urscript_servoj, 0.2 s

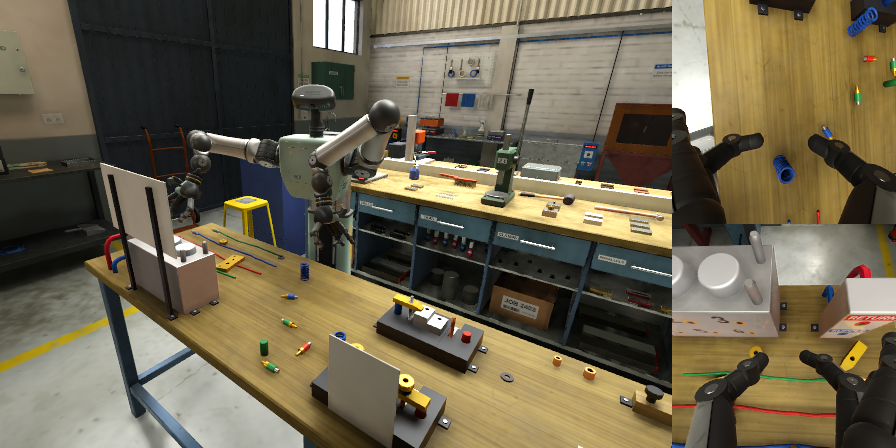R joints 127 78 -116 132 -76 -19 -119, 514 -385 196, 57 -11 -82, -17 -98 1, 35, tips 0 -27 145, 23 102 129, 0 26 146, -23 101 131. L joints 133 27 -129 140 -73 -4 -7, 437 227 151, 35 28 -89, 89 -38 23, 46, tips 0 35 133, 23 -103 129, 0 -29 131, -23 -100 132. Torso joints 716. Base. Camera 1462 664 655, -87 -35 -35, -38 93 2
servoj([2.2169, 1.3643, -2.0256, 2.3022, -1.3321, -0.3375, -2.0852]) # right
rq_move(184) # right
set_thumb([0.000, -0.027, 0.145]) # right
set_index([0.023, 0.102, 0.129]) # right
set_middle([0.000, 0.026, 0.146]) # right
set_ring([-0.023, 0.101, 0.131]) # right
servoj([2.3155, 0.4670, -2.2453, 2.4469, -1.2677, -0.0674, -0.1300]) # left
rq_move(162) # left
set_thumb([0.000, 0.035, 0.133]) # left
set_index([0.023, -0.103, 0.129]) # left
set_middle([0.000, -0.029, 0.131]) # left
set_ring([-0.023, -0.100, 0.132]) # left
set_torso([0.716])
set_base([0.000, 0.000, 0.0000])

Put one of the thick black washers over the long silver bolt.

servoj([2.2156, 1.3644, -2.0262, 2.3020, -1.3298, -0.3388, -2.0860]) # right
set_middle([0.000, 0.025, 0.146]) # right
set_ring([-0.023, 0.104, 0.128]) # right
servoj([2.2764, 0.3735, -2.1688, 2.4573, -1.2270, -0.0281, -0.0269]) # left
rq_move(186) # left
set_thumb([0.000, 0.029, 0.133]) # left
set_index([0.023, -0.100, 0.131]) # left
set_middle([0.000, -0.019, 0.127]) # left
set_ring([-0.023, -0.101, 0.130]) # left
set_torso([0.717])
